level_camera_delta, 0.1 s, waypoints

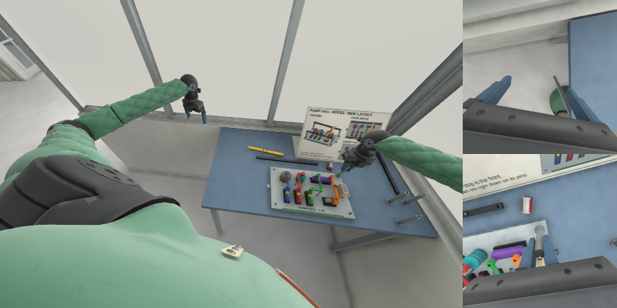R 575 656 425, 0 100 1, 99 0 -13, 15. L -209 584 733, 0 100 0, 86 0 -50, 110. Base. Camera 753, 0 78 62, 100 0 0

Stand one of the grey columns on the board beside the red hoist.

R501506500499500500492 L500500500500500500500 B500500500
